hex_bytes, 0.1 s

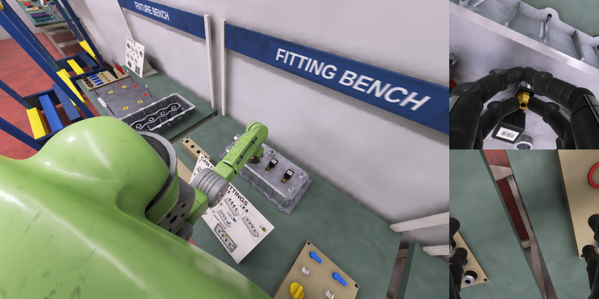R 460 640 -287, 0 100 0, -45 0 89, 126, tips 18 -74 147, 18 74 147, -18 74 147, -18 -74 147. L 159 710 466, 10 99 10, -92 5 39, 0, tips 19 4 145, 18 -6 146, -18 -12 146, -18 11 146. Base. Head 38 53. Camera 807, 0 80 60, 100 0 0

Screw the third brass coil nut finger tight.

8008008008008008000008008008008008008008008008008008008007F58358068027FAACDFFF800800800800800800800800800800800800800800800800800
